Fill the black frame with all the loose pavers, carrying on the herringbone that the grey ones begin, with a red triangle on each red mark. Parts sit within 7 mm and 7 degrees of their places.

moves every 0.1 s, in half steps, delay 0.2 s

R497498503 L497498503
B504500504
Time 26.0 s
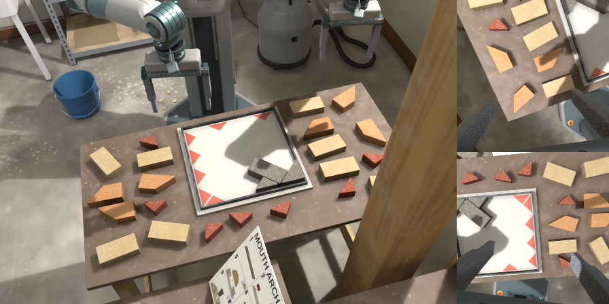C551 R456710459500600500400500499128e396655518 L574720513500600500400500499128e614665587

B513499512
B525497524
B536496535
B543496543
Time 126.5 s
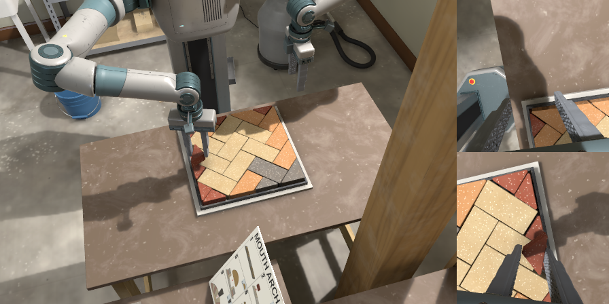C551 R459767467500600499400500505038e378677469 L540751523500600500523500403072e614665561

R480504533502472500500
R491502515502488500500
hold
hold
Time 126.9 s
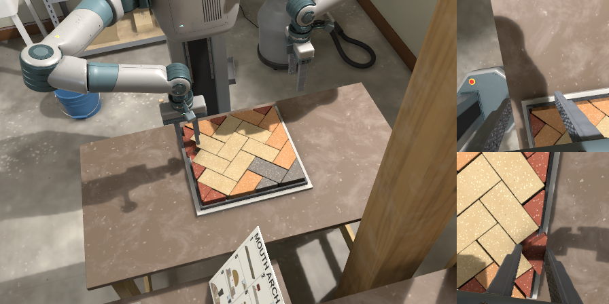C551 R453768476500600500403500476038e371679471 L540751523500600500523500403072e613665561

R501512504
R507526507e520514493
R513536508e528520491
R517536507e528520491
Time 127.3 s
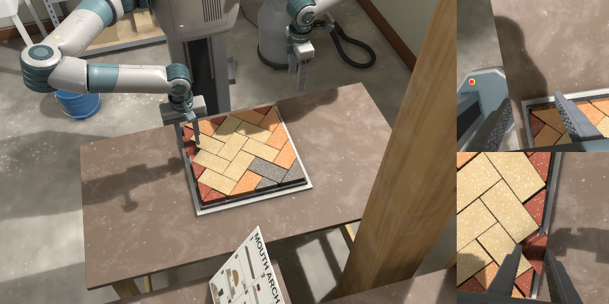C551 R453769477500600500403500476038e371679471 L540751523500600500523500403072e613664561

R513532505500500500500
R507526503
R502516502
R500510502500500500513
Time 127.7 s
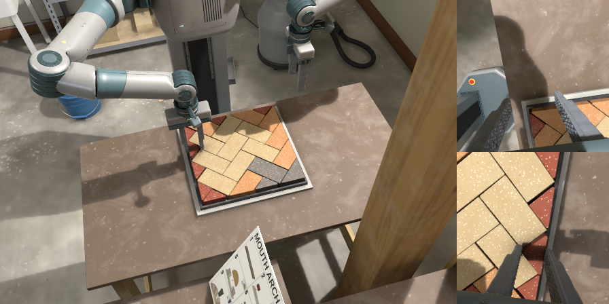C551 R456776477499600500403500476038e375682469 L540751523500600500523500403072e613665561

hold
hold
R498498502
hold
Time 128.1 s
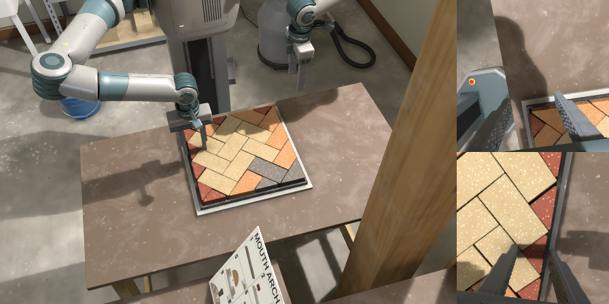C551 R456778478499600500403499475051e376684469 L540751523500600500523500403072e613664561

hold
R498496502498500500521
R496488501
R492474500
R476454496
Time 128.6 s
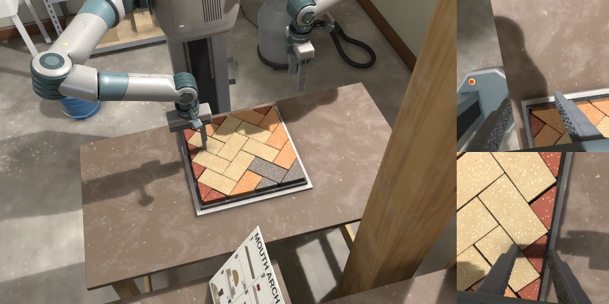C551 R456777477499600500403499475068e376684469 L540751523500600500523500403072e613665561

R459436492
R437418486
R422408483e416450537
R416410480e411452542
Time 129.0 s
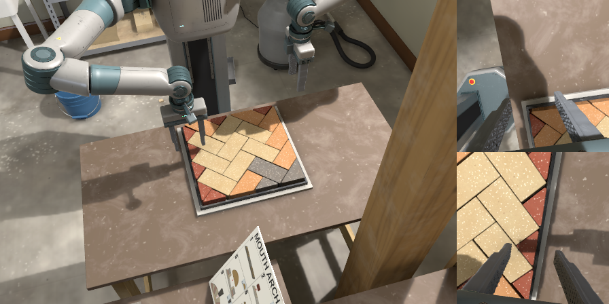C551 R452769476499600499403499476072e372680470 L540751523500600500523500403072e613665561

R420420481e417460543
R437440486e437474535
R457460492e461484523
R476478496
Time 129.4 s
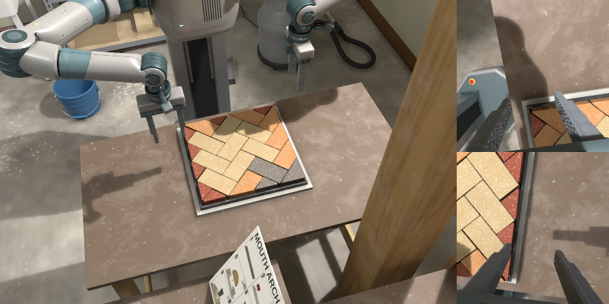C551 R438755473500600499403500475072e356672477 L540751523500600500523500403072e614664561

hold
hold
hold
hold
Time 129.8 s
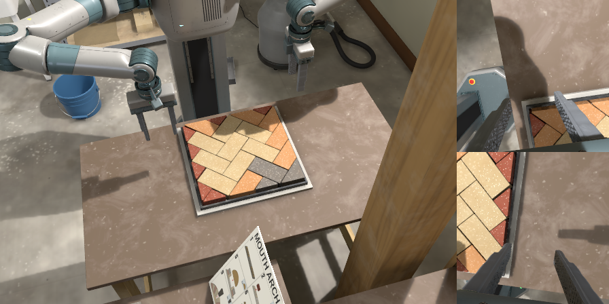C551 R434751472500600500403500475072e351670481 L540751523500600500523500403072e613664561

hold
hold
hold
hold
